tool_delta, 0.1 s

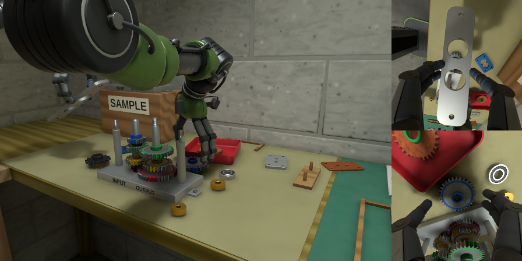R -13 232 666, 0 100 0, 63 0 -77, 95, tips 0 -57 146, 12 56 147, -12 56 147. L -313 96 732, 2 100 -4, 39 3 92, 47, tips 0 32 145, 12 -30 146, -12 -35 146. Base. Camera 286, 0 26 97, 100 2 0

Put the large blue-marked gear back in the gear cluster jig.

R498500518500500505498t500503500i500499500m500499500 L500500499500500500485t500474492i500517495m500527493 B500500500
